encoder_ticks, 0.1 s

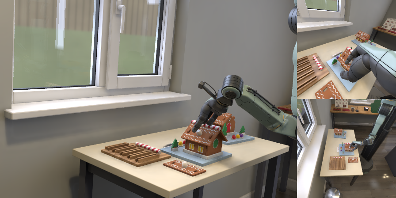R joints -19 -11 132 -50 -109 104, 442 -57 151, 46 -9 -89, -14 -99 3, 18, tips 20 30 148, 21 82 150, 8 52 90, -14 48 80. Torso joints 688. Base. Camera 524 1464 501, 8 -98 -17, -99 -9 8
1834,1927,3553,1484,811,3228,18,20,30,148,21,82,150,8,52,90,-14,48,80,688,0,0,2048

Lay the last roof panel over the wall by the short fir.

1752,1944,3483,1491,795,3328,17,20,30,148,20,81,150,7,52,89,-14,48,80,688,0,0,2048
